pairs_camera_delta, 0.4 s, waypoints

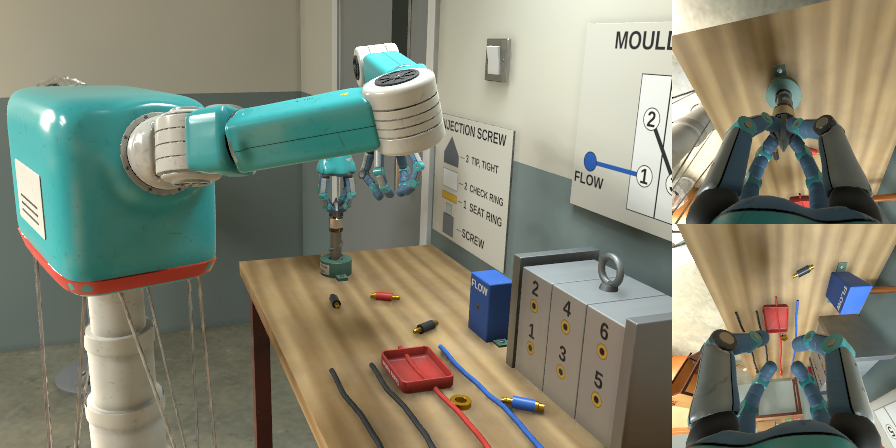R 99 -54 1125, 15 99 1, 84 -12 -52, 37, tips 0 -30 121, 21 0 120, 0 21 120, -21 0 120. L 0 -38 1494, 0 96 27, 62 -21 75, 14, tips 0 12 121, 12 0 121, 0 -16 121, -15 0 121. Base. Camera 520, 0 -96 -27

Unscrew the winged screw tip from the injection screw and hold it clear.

R: position x=+0 y=+0 z=+0 grip=+13 thumb thumb_x=+0 thumb_y=-2 thumb_z=+2 index index_x=+11 index_y=+0 index_z=+4 middle middle_x=+0 middle_y=+11 middle_z=+4 ring ring_x=-11 ring_y=+0 ring_z=+4 | L: position x=+1 y=+0 z=-4 rotation rx=-0.6 ry=-45.9 rz=-12.7 grip=-14 thumb thumb_x=+0 thumb_y=-15 thumb_z=-10 index index_x=-24 index_y=+1 index_z=-17 middle middle_x=+2 middle_y=+26 middle_z=-17 ring ring_x=+26 ring_y=+1 ring_z=-17 | base forward=+0 left=+0 turn_left=+0.0
